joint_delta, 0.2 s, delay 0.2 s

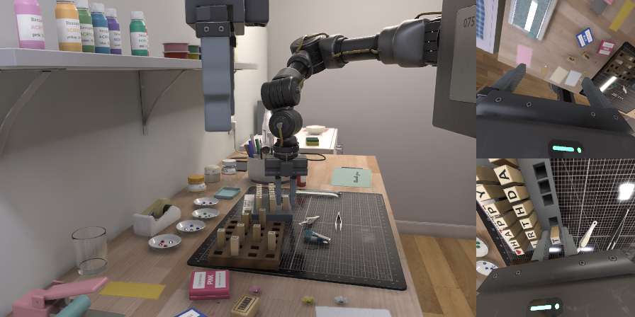R joints 91 49 -118 115 -64 -11 67, 431 -334 765, 0 1 -100, -100 5 0, 24. L joints 131 28 -128 90 -75 35 144, 559 298 1071, 0 0 -100, 0 -100 0, 110. Torso joints 679. Base. Camera 537 675 1106, 2 -98 -22, -100 -2 -2

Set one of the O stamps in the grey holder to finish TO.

R509502503508492506506505 B500500500
